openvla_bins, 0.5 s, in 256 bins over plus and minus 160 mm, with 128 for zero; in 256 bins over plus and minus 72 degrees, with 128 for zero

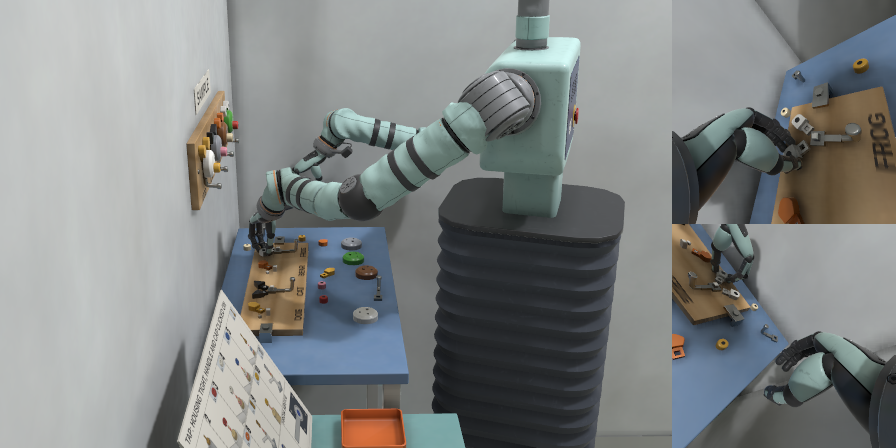R -77 -79 2116, 1 93 37, -98 8 -17, 31, tips 12 17 104, 20 61 105, 5 61 105. L -171 58 1929, 4 94 34, 69 22 -69, 15, tips 12 -23 106, 20 -51 105, 5 -51 104. Base. Camera 1639, -1 -93 -37

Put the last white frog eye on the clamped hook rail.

128 128 128 128 128 128 98 128 128 128 128 128 128 128 128 128 128 132 129 128 128 128 1 128 128 128 128 128 128 128 128 128 128 128 128
